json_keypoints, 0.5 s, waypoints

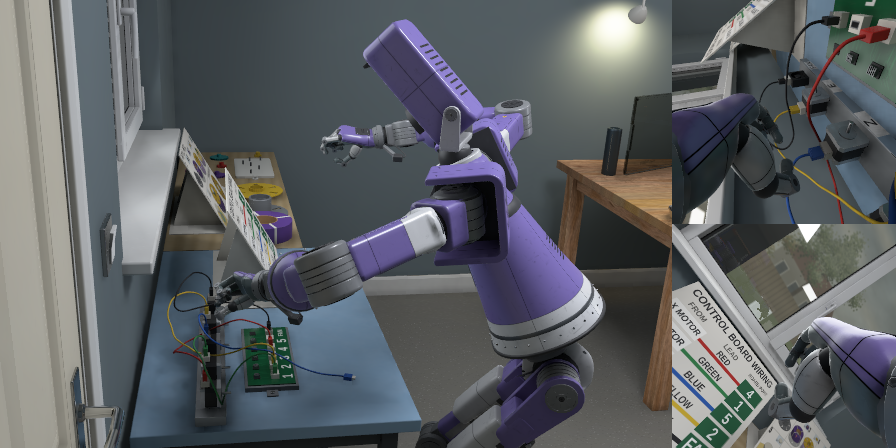R 467 -424 335, 71 -7 -70, 65 44 62, 14, tips 17 27 106, 17 67 108, 7 43 74, -10 40 66. L 577 167 127, 81 30 -51, -36 93 -3, 14, tips 18 -27 107, 17 -67 107, 6 -44 74, -10 -40 66. Base. Camera 0 1576 843, 20 -92 -32, -97 -22 3
{"right": {"points": [382.0, -415.2, 418.4, 456.5, -431.5, 324.3, 478.5, -416.5, 345.2], "thumb": [17.5, 26.6, 106.4], "index": [17.2, 67.5, 107.8], "middle": [6.6, 43.4, 74.3], "ring": [-9.9, 40.5, 66.2]}, "left": {"points": [480.3, 131.0, 187.6, 571.4, 182.3, 126.5, 583.5, 150.9, 127.4], "thumb": [17.7, -26.6, 106.5], "index": [17.4, -66.9, 107.4], "middle": [6.1, -43.6, 74.1], "ring": [-9.7, -40.4, 65.8]}, "base": [0.0, 0.0, 0.000]}

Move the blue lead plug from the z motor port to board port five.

{"right": {"points": [381.9, -415.2, 418.2, 456.3, -431.5, 323.9, 478.5, -416.5, 344.9], "thumb": [16.8, 26.2, 106.7], "index": [17.1, 68.1, 107.5], "middle": [6.6, 43.5, 74.4], "ring": [-9.9, 40.6, 66.2]}, "left": {"points": [477.4, 127.3, 190.6, 567.8, 181.6, 130.8, 580.4, 149.9, 130.9], "thumb": [17.6, -25.6, 108.6], "index": [16.9, -68.9, 110.9], "middle": [6.3, -43.3, 74.1], "ring": [-9.7, -40.7, 65.8]}}
